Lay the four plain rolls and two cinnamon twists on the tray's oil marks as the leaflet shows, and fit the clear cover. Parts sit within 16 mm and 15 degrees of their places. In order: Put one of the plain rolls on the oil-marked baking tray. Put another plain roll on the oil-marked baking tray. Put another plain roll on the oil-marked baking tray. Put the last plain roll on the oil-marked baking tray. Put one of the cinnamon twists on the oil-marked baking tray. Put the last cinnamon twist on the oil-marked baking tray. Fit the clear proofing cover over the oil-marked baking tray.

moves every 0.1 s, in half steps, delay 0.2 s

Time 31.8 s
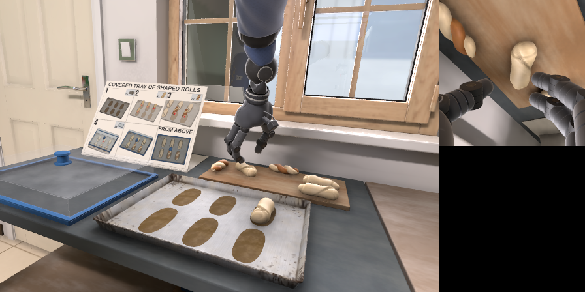C514 R524551440501590543413522455049t500463676i515535678m485535678e502440299

hold
Re497500510
Re495492514
Re495488514
Re495488516
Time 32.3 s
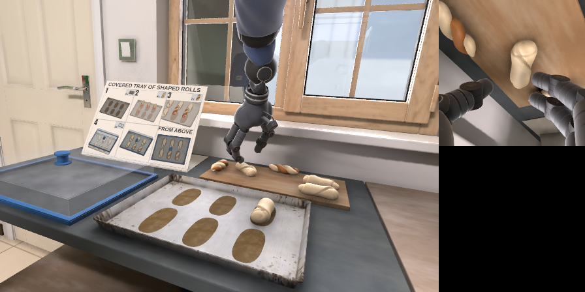C514 R524551440501590543413523456049t500463676i515535678m485535678e502438299

Re493484515
Re493486515
R498496498e493486515
Re492488517
Re492488517
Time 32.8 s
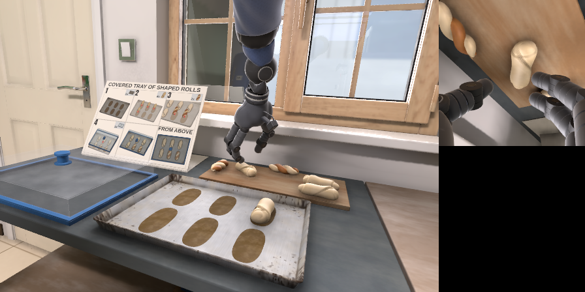C514 R524551440501590543413523456050t500463676i515535678m485535678e500431302

Re492488517
Re492488517
Re492490519
Re490488519
R498496498e490488519
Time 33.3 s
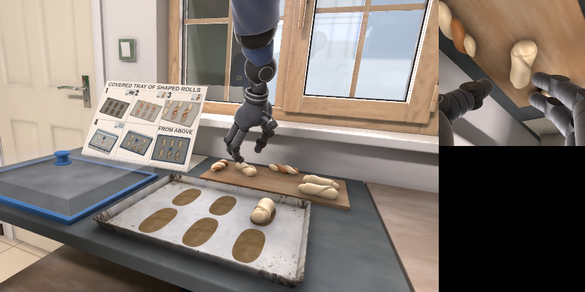C514 R524551440501590543413523456049t500463676i515535678m485535678e497425304

Re490488521
Re490488521
Re490490521
Re490492521
Re490492523
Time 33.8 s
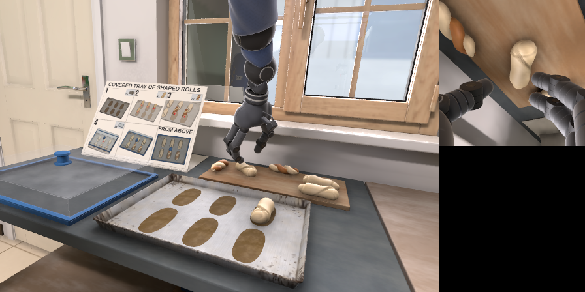C514 R524551440502590543413523456050t500463676i515535678m485535678e493418308

R498496498e490492523
Re490492523
Re488492523
Re488492525
Re488494525
